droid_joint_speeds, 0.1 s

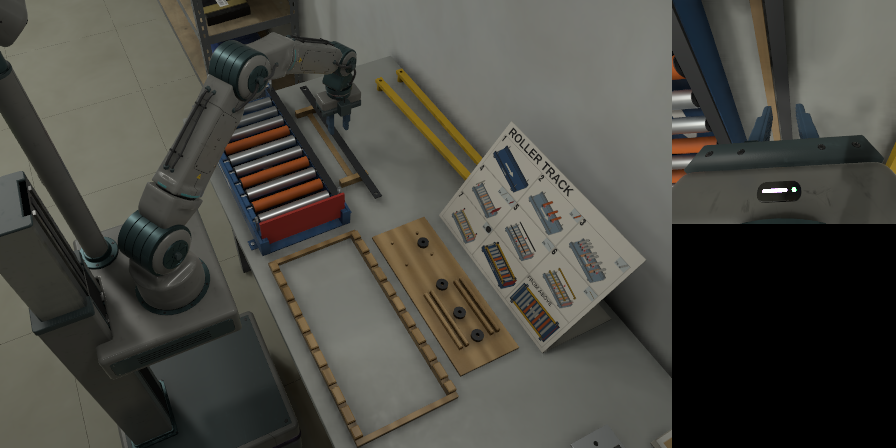R joints -30 47 -3 76 2 58 -64, 603 294 864, -1 0 -100, 100 2 -1, 33. Torso joints 462. Base. Camera 110 -785 1967, 25 56 -79, 91 -41 0

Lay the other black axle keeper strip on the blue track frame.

[-0.01, 0.11, 0.02, 0.05, -0.01, -0.16, 0.02, 0.70, 0.000, 0.000, 0.000, 0.00]
